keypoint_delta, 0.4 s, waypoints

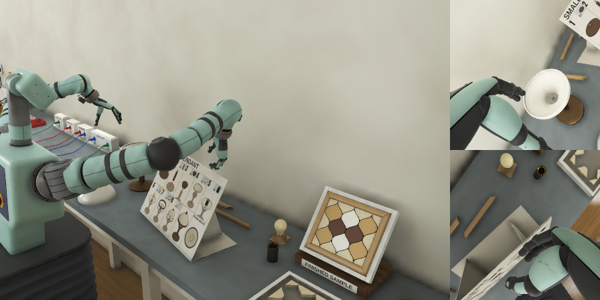R -44 528 1349, -50 58 64, 26 81 -53, 36, tips 13 15 104, 18 63 106, 4 64 105. L -509 527 1759, 0 100 1, -95 1 -33, 81, tips 13 11 103, 18 -89 104, 3 -90 105. Base. Camera 845, 0 35 94, 100 0 0

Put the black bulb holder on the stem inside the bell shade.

R499499501499496503501504498t500500500i500500500m500500500 L499500502500501499500501499t500500500i500500500m500500500 B496462500
